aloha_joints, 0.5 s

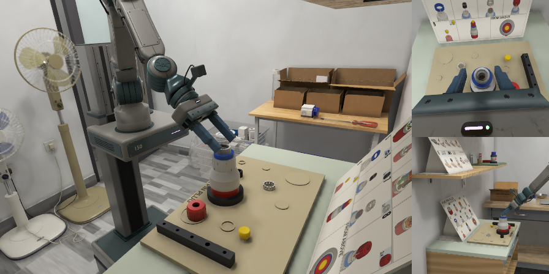R joints 28 23 9 114 94 18 63, 646 -132 163, 74 10 -66, 14 -99 1, 58. Torso joints 534. Camera 980 -553 394, -63 68 -38, 75 66 -6
[0.485, 0.400, 0.158, 1.994, 1.647, 0.310, 1.108, 0.52, 0.534]

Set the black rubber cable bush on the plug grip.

[0.426, 0.375, 0.205, 2.098, 1.842, 0.313, 0.888, 0.41, 0.534]
